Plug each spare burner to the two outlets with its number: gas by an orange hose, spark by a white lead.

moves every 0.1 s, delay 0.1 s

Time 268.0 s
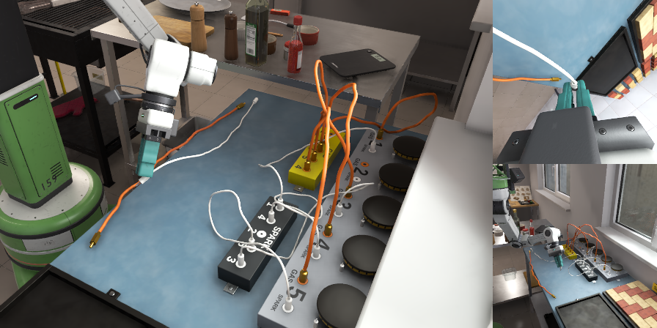C538 R450645423480582446542458420011e449627530

R527491494501513485500
R528493495501512485500
R529495495501512486500
R529497494501513486500
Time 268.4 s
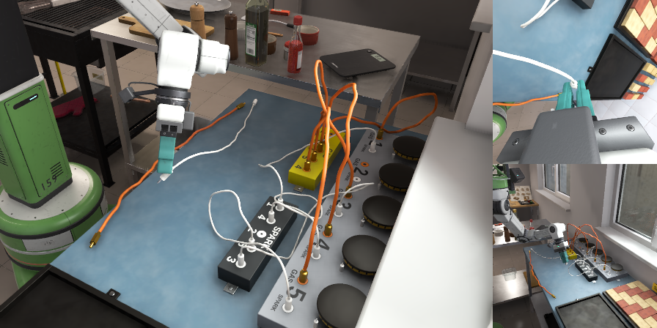C538 R463640421489587452514453413011e462620526

R528499494501513486500
R528500495500513485500e520481500
R529501495500513485500
R529501495501512485500
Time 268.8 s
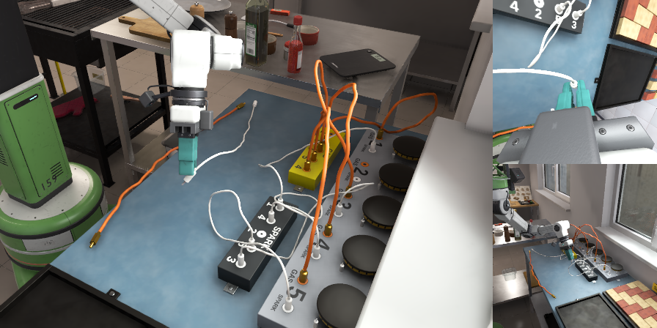C538 R473640419497589454491454412011e472612525

R528502495501512485500
R528504495501513485500
R528506495501513486500
R528507495501512486500e510487500
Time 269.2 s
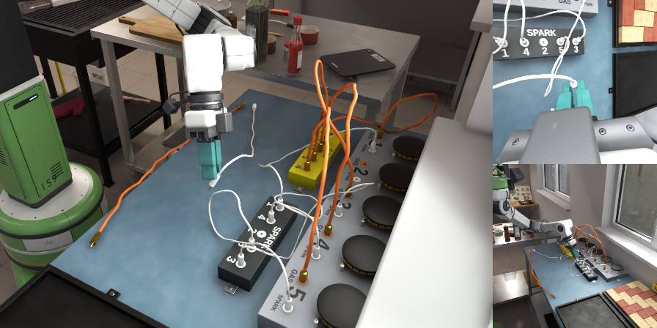C538 R487641416509589454462461416011e477606524

R527509496501512485500
R526512496501513485500
R524515496501513485500
R522517496501513486500
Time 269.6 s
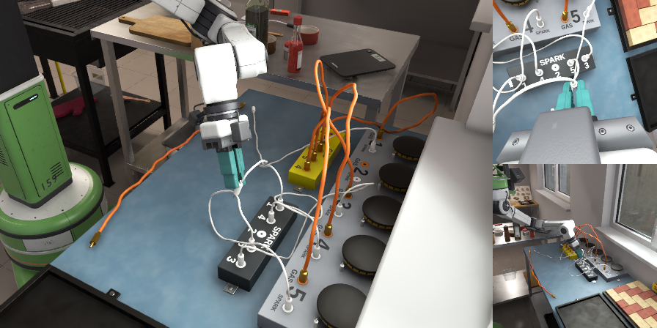C538 R497644415518587454443471423011e481601524

R520520496501513486500
R517523497501512485500e501498501
R512525498501512485500
R509526499501512486500
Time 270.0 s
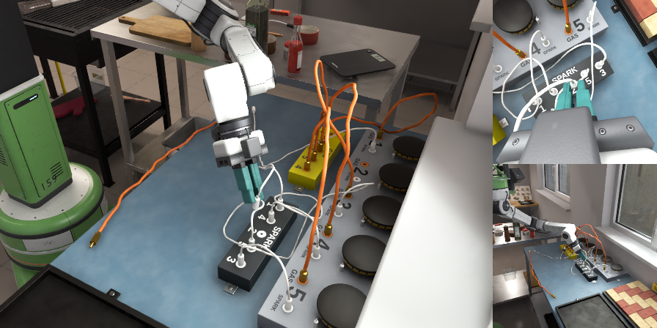C538 R506652413526583451425486436011e481600524

R505524499500508491500
R502520500500504496500
R500512500
hold
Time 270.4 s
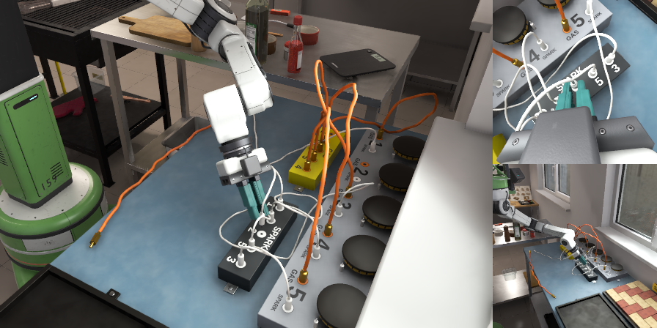C538 R509663412532579447415500447011e480602524

hold
hold
hold
hold
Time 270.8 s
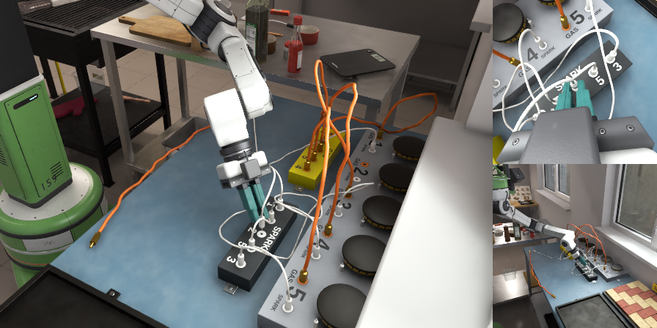C538 R509665412532579447415500448011e480603524

hold
hold
R500504500
R501507500
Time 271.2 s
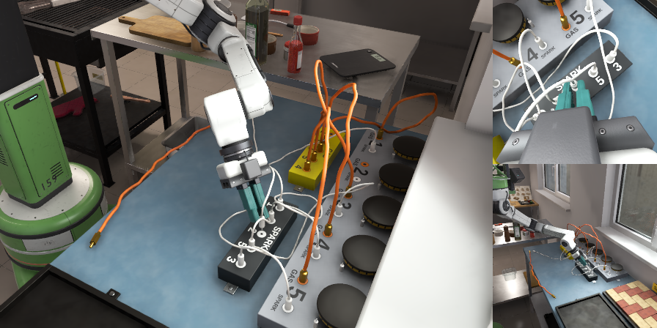C538 R509665412532579447415500447011e480603524

R500508500
R500506500
R499506499
R500507500
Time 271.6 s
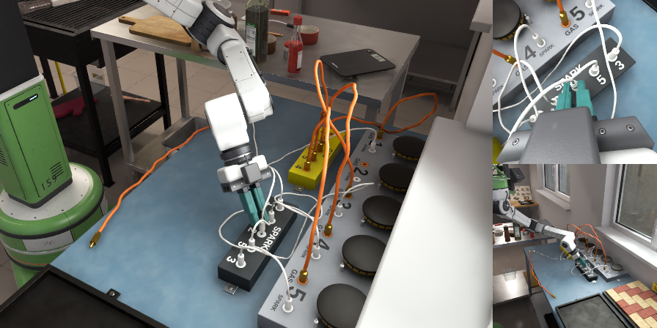C538 R509667412532579447415500447011e479604524

hold
hold
hold
R500504500
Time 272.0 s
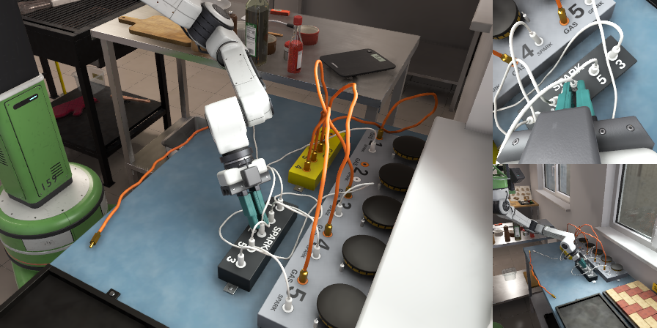C538 R509669412532579447415500448011e478605523

R500508500500500499500
R499510500
R499510500
R499512500
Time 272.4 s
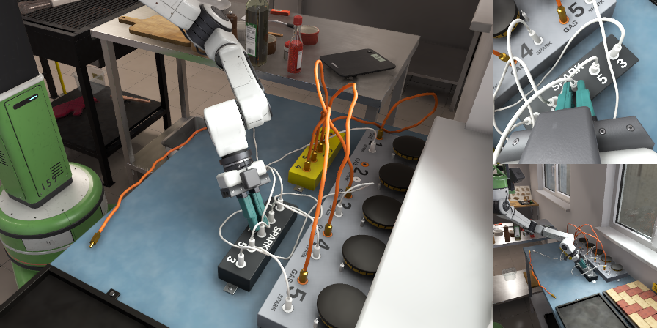C538 R509671412533577446415500448011e477606524

R499515500502500500500
Re501501494
hold
hold
